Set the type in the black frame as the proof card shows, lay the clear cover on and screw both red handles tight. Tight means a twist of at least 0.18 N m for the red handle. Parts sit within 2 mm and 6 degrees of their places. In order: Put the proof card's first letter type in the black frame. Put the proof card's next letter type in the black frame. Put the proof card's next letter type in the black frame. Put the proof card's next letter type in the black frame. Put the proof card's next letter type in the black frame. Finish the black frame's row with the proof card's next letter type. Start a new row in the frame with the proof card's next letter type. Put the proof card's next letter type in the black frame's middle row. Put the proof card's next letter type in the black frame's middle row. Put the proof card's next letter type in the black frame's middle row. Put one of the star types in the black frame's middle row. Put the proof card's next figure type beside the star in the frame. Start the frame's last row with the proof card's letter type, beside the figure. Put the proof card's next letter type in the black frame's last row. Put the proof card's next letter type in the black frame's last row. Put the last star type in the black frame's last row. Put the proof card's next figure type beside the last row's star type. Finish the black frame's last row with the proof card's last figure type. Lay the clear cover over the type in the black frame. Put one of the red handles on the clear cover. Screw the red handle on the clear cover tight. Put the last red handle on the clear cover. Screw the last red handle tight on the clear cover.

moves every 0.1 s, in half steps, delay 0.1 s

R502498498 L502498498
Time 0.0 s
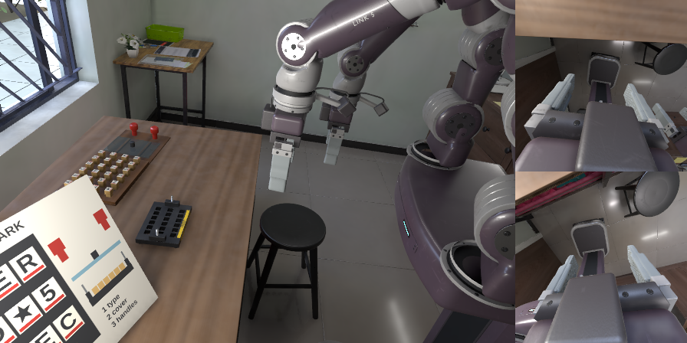C532 R553604447499600500522500598094e599495441 L516586388500600499522501597094e569496360

B505500494
B516500480
B531499463
B543498449
B549497442
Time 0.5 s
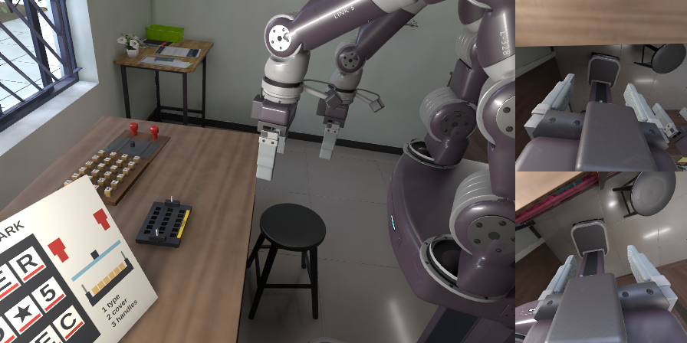C532 R551604453499600500530500596094e595495443 L509585398499600500530501595094e561496365

B548497442
B542498449
B531499462
B516500480
R507496495
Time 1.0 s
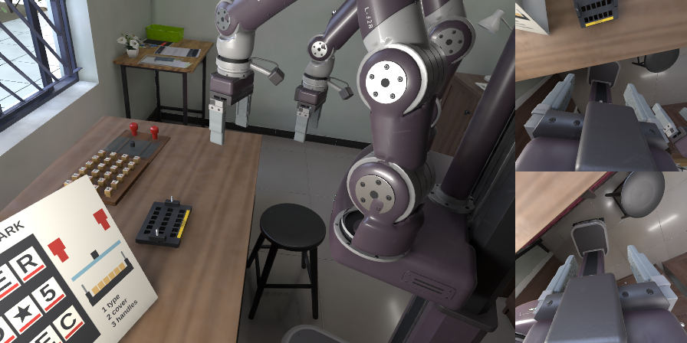C532 R541605473500600500547500588094e584495455 L490586427500600499547501588094e535496384

hold
hold
L495502503
hold
hold
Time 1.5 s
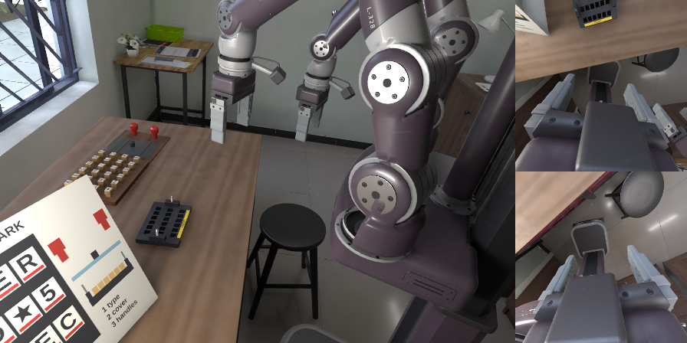C532 R541604473499600500547500588094e583495455 L491586426500600499547501588094e534496385

hold
hold
B500500499
B501500494
B503500487
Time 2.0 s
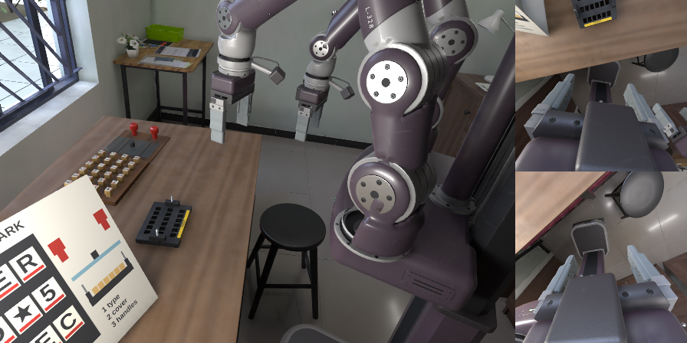C532 R542604473499600500547500588094e584495455 L491586427500600499547501588094e534496385

B505499478
B507499469
B508498461
B509498454
B511498448
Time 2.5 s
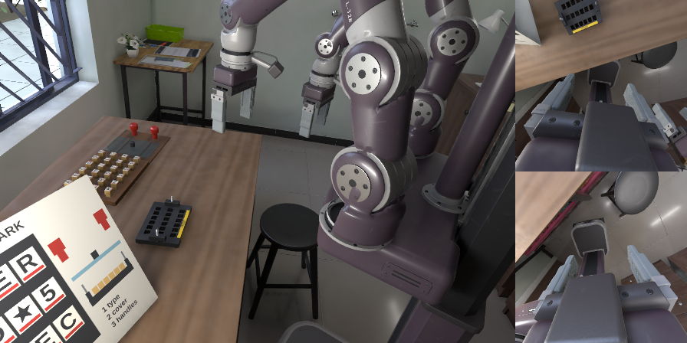C532 R548604481499600500558500582094e588495458 L492586442500600499558501581094e530496395

B513498441
B514497435
B514497430
B515497426
B516497423
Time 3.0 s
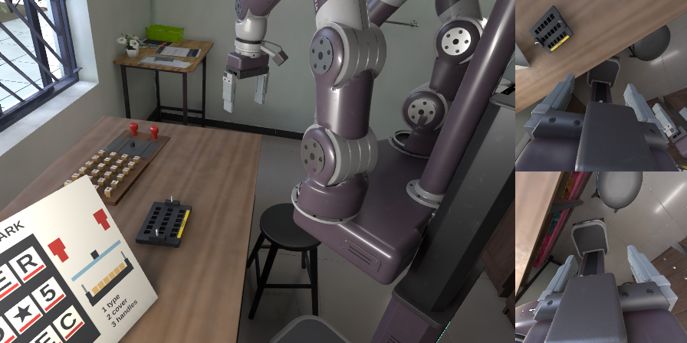C532 R562604493499600500575500567094e595495461 L498586467499600499575501566094e525496411

B517496420
B517496419
B517496419
B517497418
B517497420
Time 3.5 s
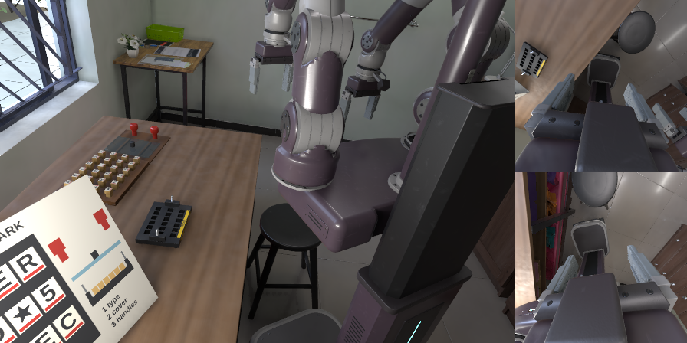C532 R585604504499600500591500541094e606495464 L517586498499600500591501541094e525496436

B516496422
B516496425
B515497429
B514498434
B512498440
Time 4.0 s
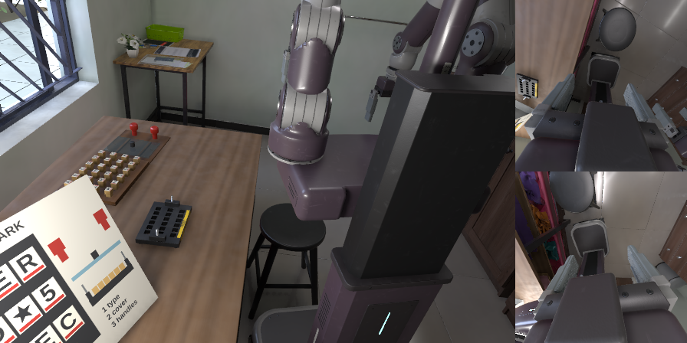C532 R609605507500600501599500513094e618495463 L541586521499600500599501513094e532496460

B511498446
B510498452
B509498460
B507498468
B505499476
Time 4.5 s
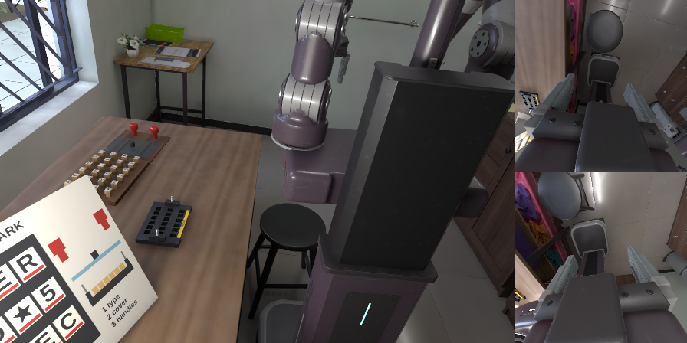C532 R624604506500600501600500495094e625495460 L560586532499600500600501495094e540496474

B503500484
hold
hold
hold
hold
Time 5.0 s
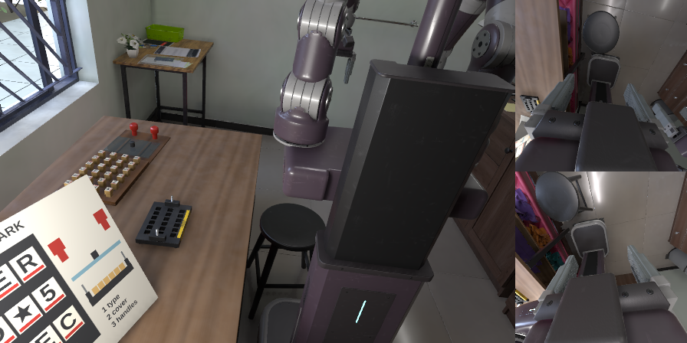C532 R627604505500600501600500491094e627495459 L564586533499600500600501491094e543496477

hold
hold
B500501500
B500503500
B500505500
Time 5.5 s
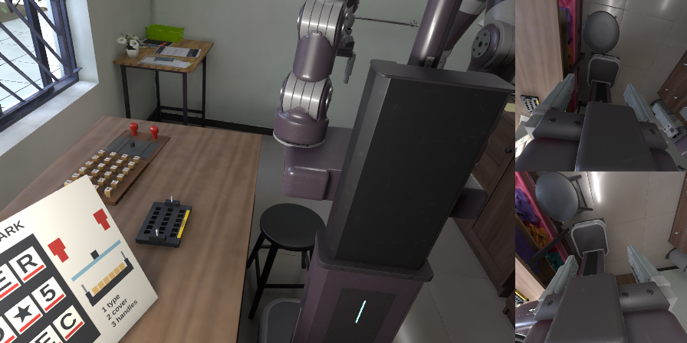C532 R627604505500600501600500491094e626495459 L564586534499600500600501491094e542496477

B500506500
B500508500
B501509501
B501509501
B500510500
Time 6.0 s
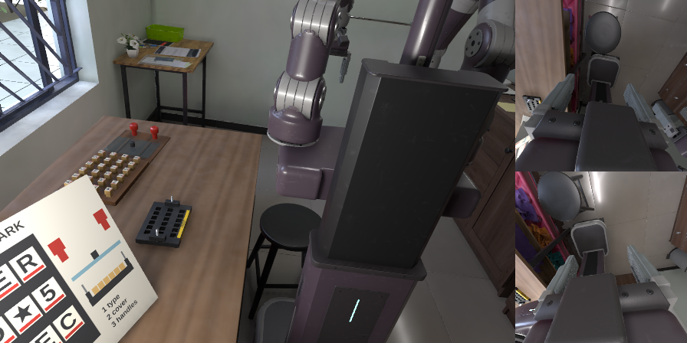C532 R622604505500600501600500491094e622495460 L559586534499600500600501491094e538496478

B500510500
B500510500
B500509501
B500509501
B501508500
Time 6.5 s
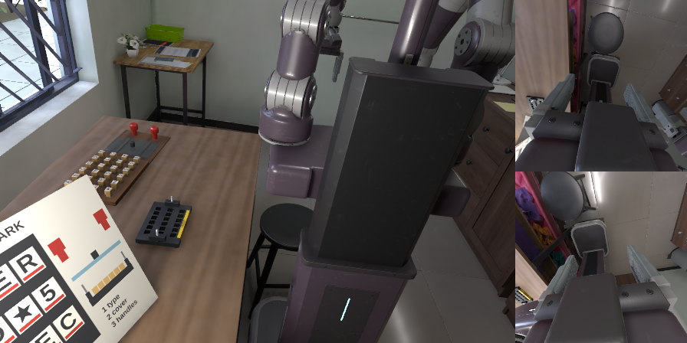C532 R617604506500600501600500492094e617495460 L554586534499600500600501491094e533496478

B501506500
B500504500
B500503500
hold
hold
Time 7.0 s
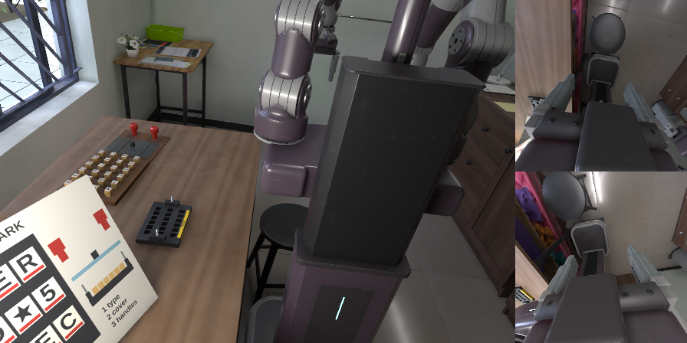C532 R614604506500600501600500491094e614495461 L552586535499600500600501491094e531496479

hold
hold
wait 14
R500496498 L498496498
R500484498e500486500 L498484498e500486500
R498468498e500468502 L500468498e500468500
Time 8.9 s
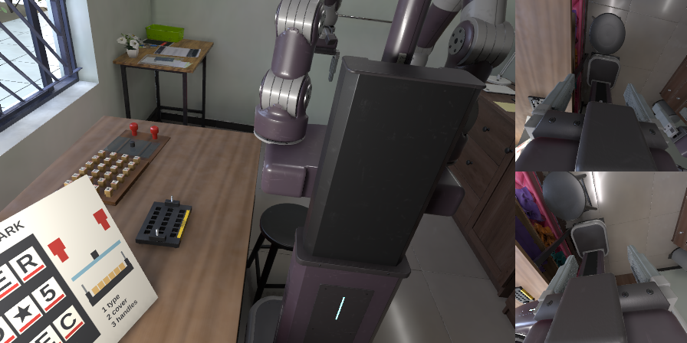C532 R615604506500600501600500491094e614494460 L552586535499600500600501491094e531495479

R498460498e500458502 L500460498e502458502
R498464498e500464502 L498464498e500462502
R500476498e500476502 L498476498e500476500
L500490498
hold
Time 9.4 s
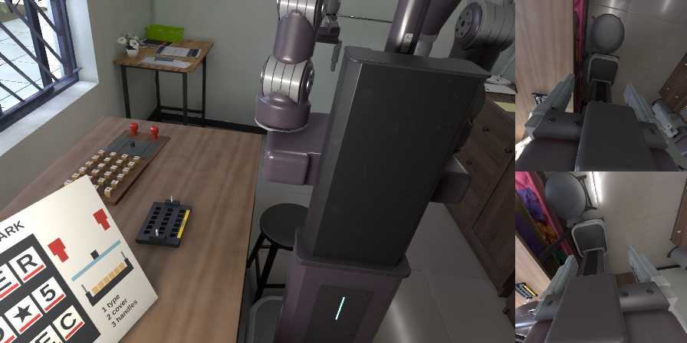C532 R615596506500600501600500491094e614486461 L552578535499600500600501491094e531487479

hold
hold
L498498498500500500460
L494498497500500500460
L489498496500500500460
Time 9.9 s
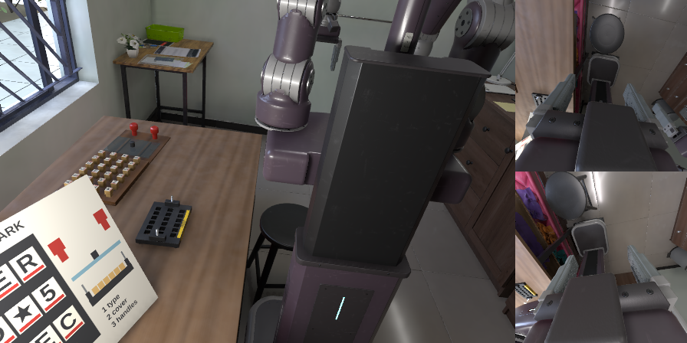C532 R615596506500600501600500491094e614487461 L552577535499600500600501491076e531487479

L473498493500500500465
R498498498 L454498487
L434498483
L420498481
L414498480500502500500
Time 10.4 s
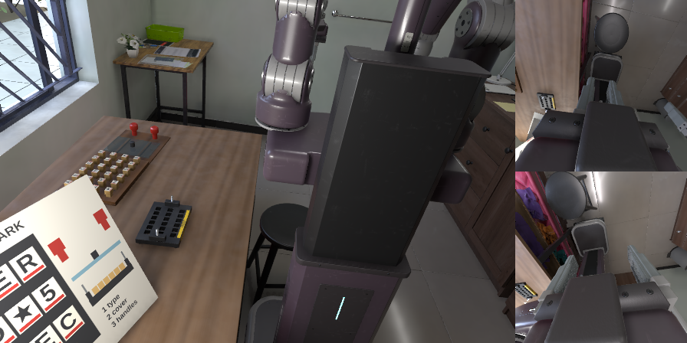C532 R615596506500600501600500491094e614487461 L538577532500600500600500491026e525485474

L414498480
L414498480
L414498480500502502500
L414498480
L413500477
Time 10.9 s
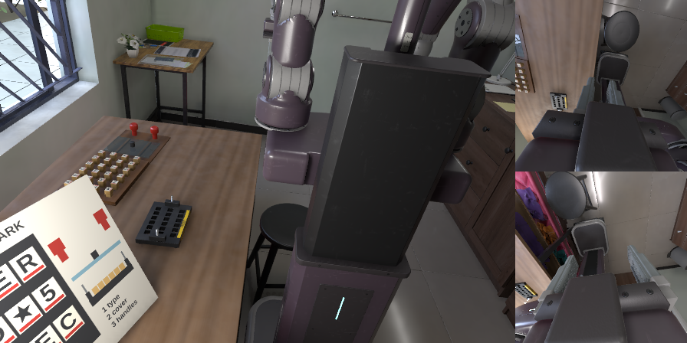C532 R614596506500600501600500491094e614487461 L515577526501600500599499489026e519484468

L412498479
L414498480501502504500
L414500480
L414500480500502502500
L414498480
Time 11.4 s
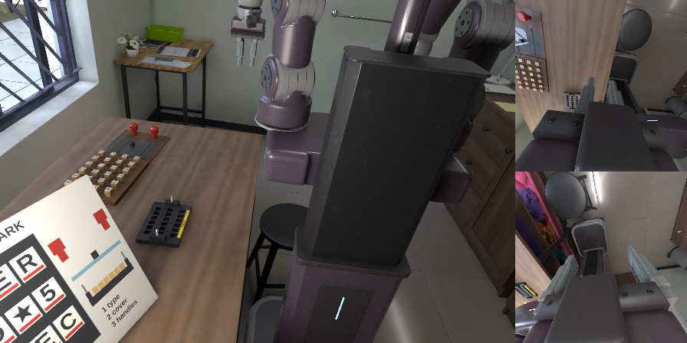C532 R614596506500600501600500491094e614487461 L494578521501600501599500488026e515484467

L412498479
L412500479499502504500
L414500480
L414500480
L414504480500502502500
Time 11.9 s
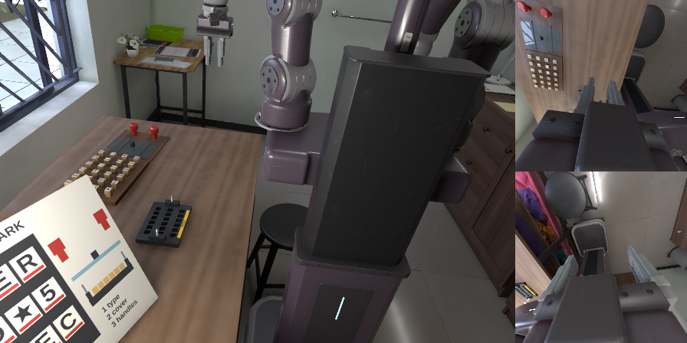C532 R614596506500600501600500491094e614487461 L468578515501600500599500487026e506486470

L414522480
L415540478
L414556480
L414564480500502502500
L414568480
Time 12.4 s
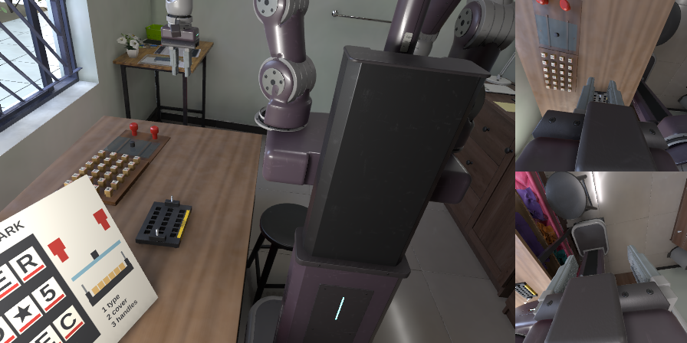C532 R614596506500600501600500491094e614487461 L445589510501600500599499486026e489493476

L417568478
L417568478499502504500
L417568478
L417570478
L416570480
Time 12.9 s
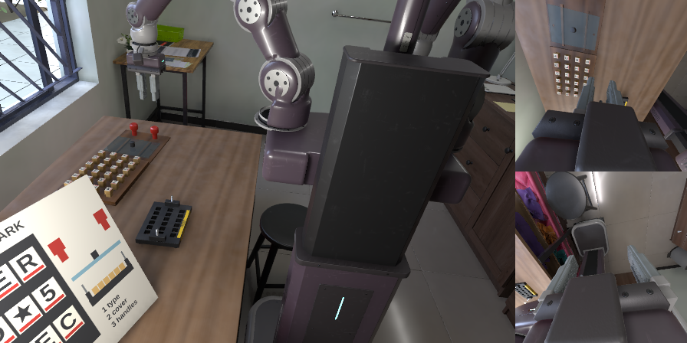C532 R614596506500600501600500491094e614487461 L424606505501600500599499484026e473505479

L416568480502502502500
L416568480
L420568481
L424568481
L438568484499502504500
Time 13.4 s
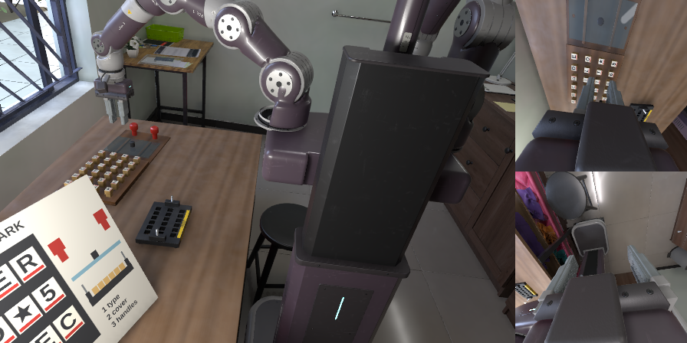C532 R614596506500600501600500491094e615487461 L400627499502600500599498483026e452531478

L454568487
L473568493
L489568496
L498560498
L500552500
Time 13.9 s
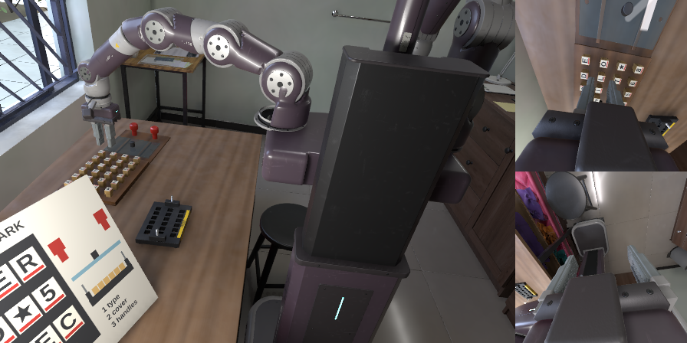C532 R614596506500600501600500491094e615487461 L392644497501600500598499483026e447547478

L502534500
L502516500
L502506498
L502502498
hold
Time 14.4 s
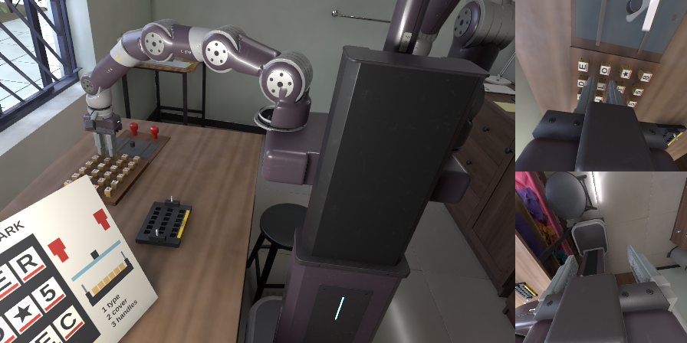C532 R614596506500600501600500491094e615487461 L392650498500600500598500483026e446554478

hold
L502500498
L503502496
L503504494
L505506493
L505508493
L503510494
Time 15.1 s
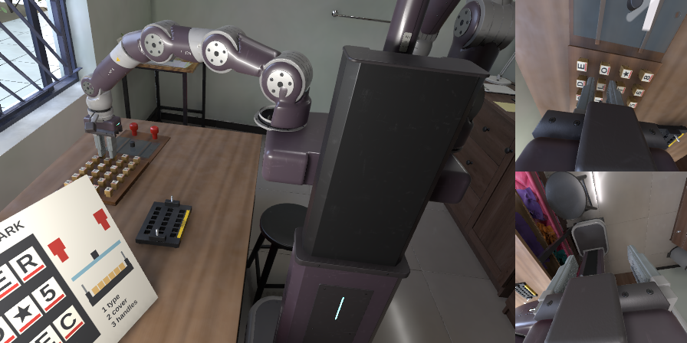C532 R614596506500600501600500491094e615487461 L393652497500600500598500483026e446555478

L503512496
L502512498
L502508498
L502506498
hold
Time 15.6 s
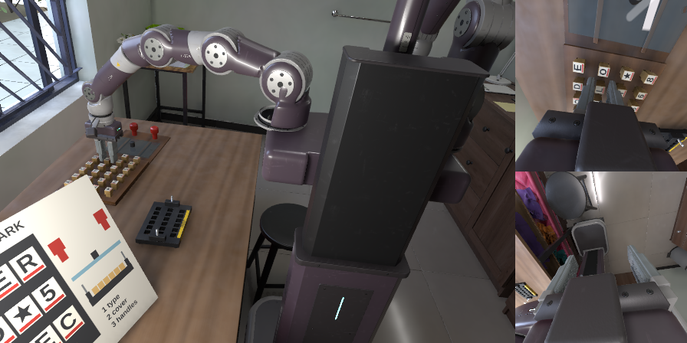C532 R614596506500600501600500491094e615487461 L393656496500600500598500483026e446558478

L502500500
L500498500500500500488
hold
L502498498
hold
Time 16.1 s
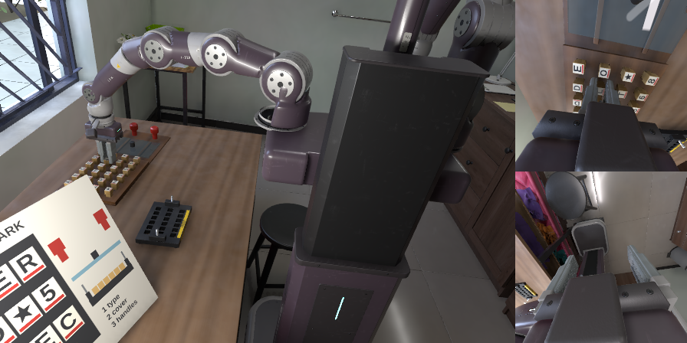C532 R614596506500600501600500491094e615487461 L393656496500600500598500483016e445558478

L502490498
L502474498
L502456498
L502440498
L508442489
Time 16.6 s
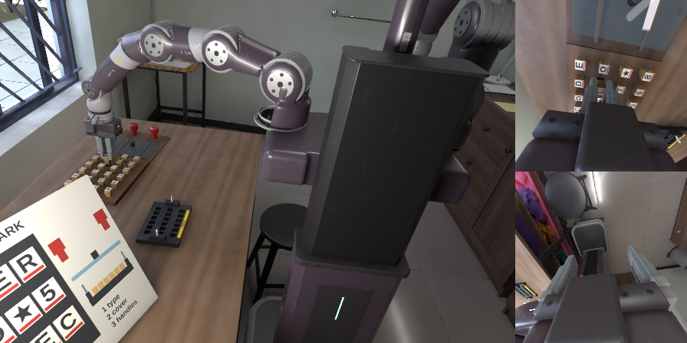C532 R614596506500600501600500491094e615487461 L393651496500600500598500483016e446553478

L517460475
L529480455500498500500
L541492433
L553496416500498500500
L560496410
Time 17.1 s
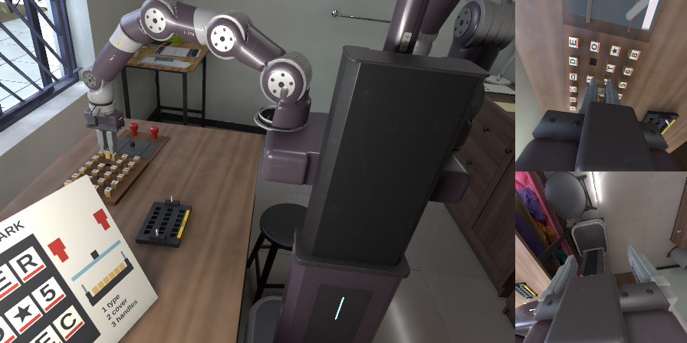C532 R614596506500600501600500491094e615487461 L400643484499600500599501484016e449536470

L563498406500496498500
L561498404498496498500
L561498404498496500500
L561498406498496500500
L561498406498496498500
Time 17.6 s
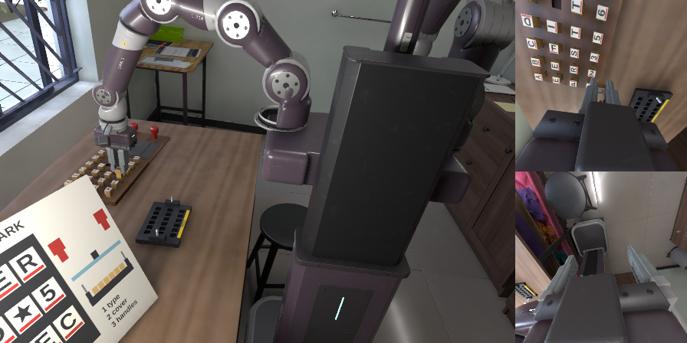C532 R614596506500600501600500491094e614487461 L417643459499600501599501487016e453525455

L561498406498496498500
L563500406498496500500
L561500406498496500500
L558498411498496500500
L551498422
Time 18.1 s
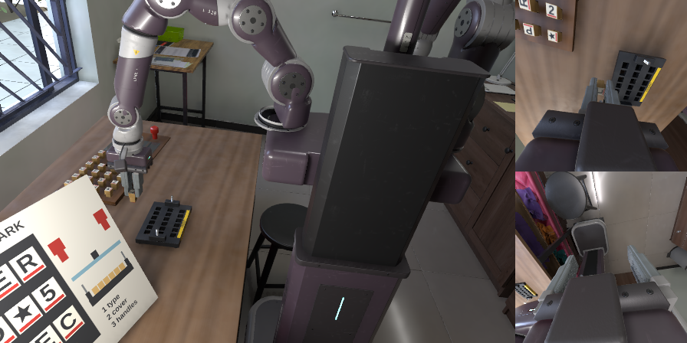C532 R614596506500600501600500491094e614487461 L433643434500600501600501490016e459521437

L541500436498498500500
L528506459
L517512477
L508522489
L503526496
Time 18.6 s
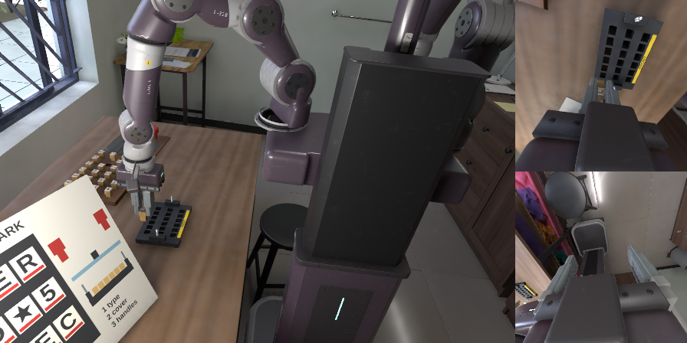C532 R614596506500600501600500491094e614487461 L442645422500600501600500492016e461522429

L500518500
L502508500
hold
L502500500
hold
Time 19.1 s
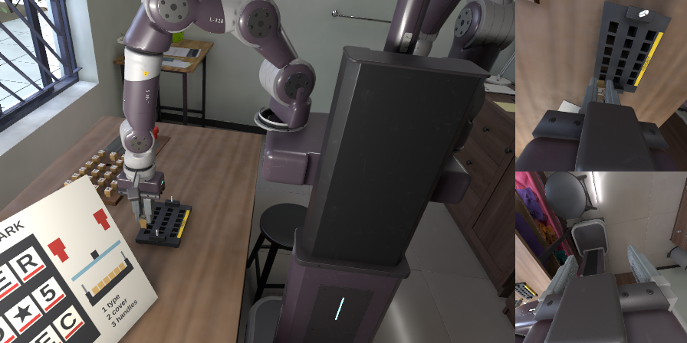C532 R614596506500600501600500492094e614487461 L441648422500600500600500492016e460525429

hold
hold
L504498501
L506498501
L506502503
L506504503500500498500
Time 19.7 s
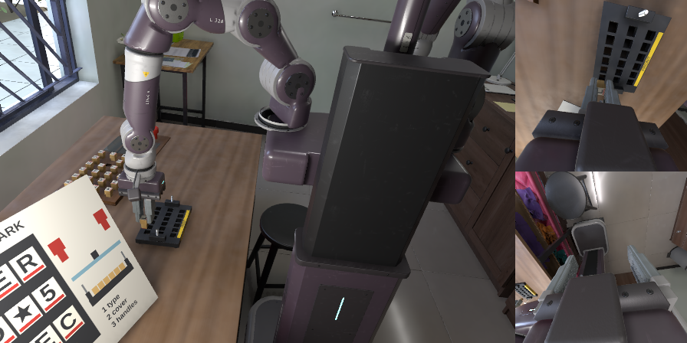C532 R614596506500600501600500491094e614487461 L442649422500600500600500492016e460525428

L506506501
L504508501
L504506501
L502502500
L502500500
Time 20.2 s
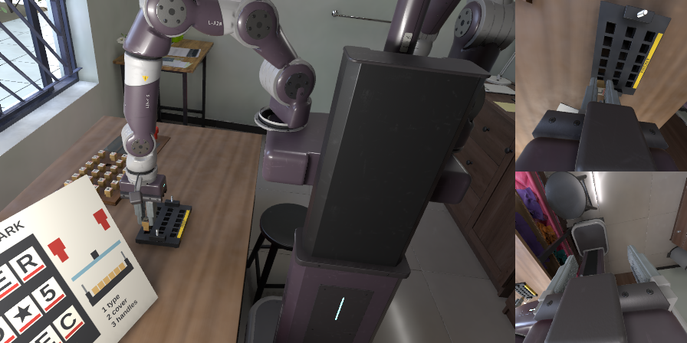C532 R614596506500600501600500491094e614487461 L443651422501600500600499492016e459527428

L502500500
hold
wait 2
L502500500
L500502500498500502500
L500506500
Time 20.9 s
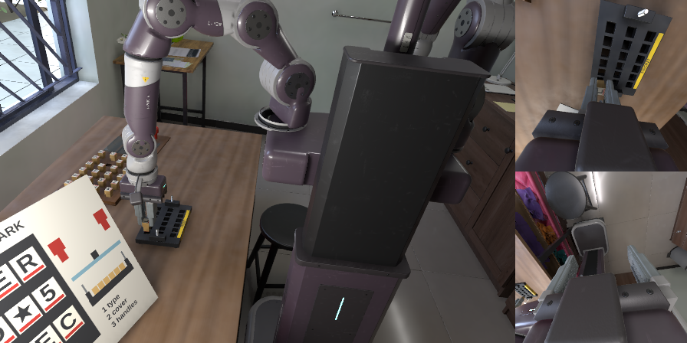C532 R614596506500600501600500491094e614487461 L443652422501600500600499492016e459528428

L502510502
L504514503
L504516501
L502516500
L502514500
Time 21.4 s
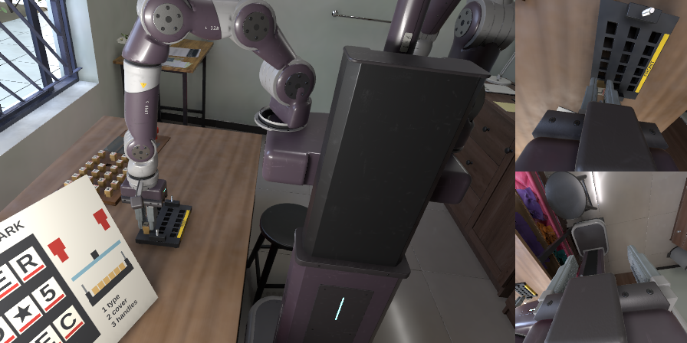C532 R614596506500600501600500491094e614487461 L442655422500600499600500492016e457530428

L502508500
hold
hold
L502498500500500500504
hold
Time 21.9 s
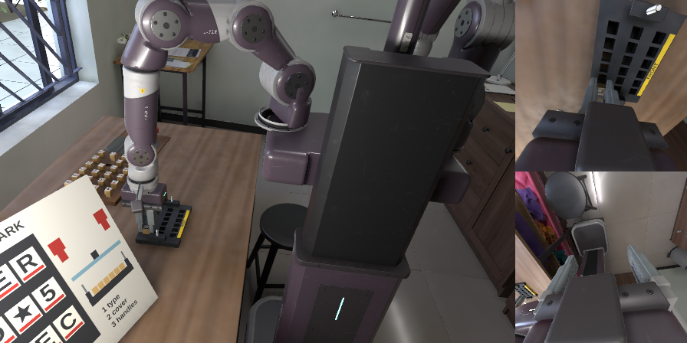C532 R614596506500600501600500491094e614487461 L442657422500600499600500492016e457533428

L502496500
L502484500
L502470500
L502458500
L499456504500500500506
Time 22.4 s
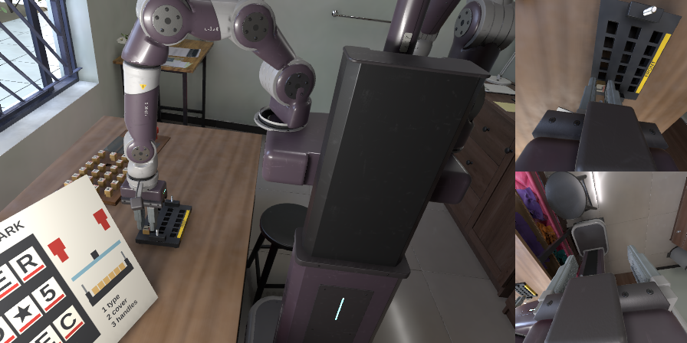C532 R614596506500600501600500492094e614487461 L442654422500600499600500492020e458530428

L486470512
L469486523500502500500
L448496539
L427498553500502500500
L415498561500504500500
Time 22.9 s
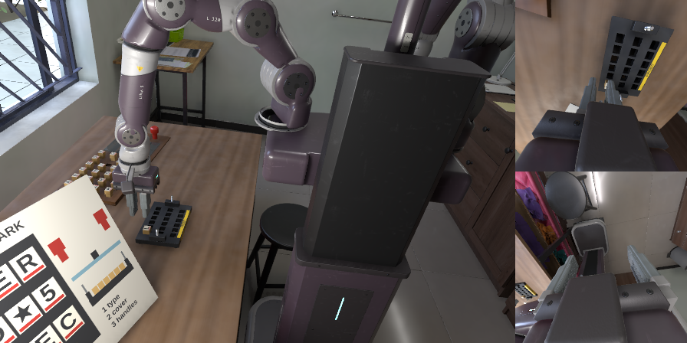C532 R614596506500600501600500491094e614487461 L436648427500600499600500491020e457525434

L412498565502504500500
L412500565502504502500
L412498565502506502500
L412498565502506502500
L412498565502504502500
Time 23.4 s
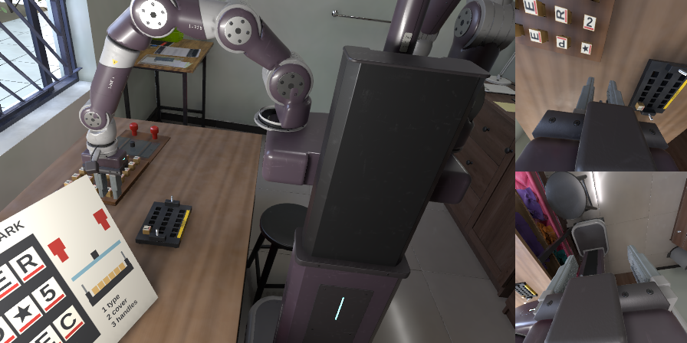C532 R614596506500600501600500491094e614487461 L411648443501600499599499487026e449533447

L415500561502504502500
L422500556502504502500
L441500544502504502500
L460500529
L479504516
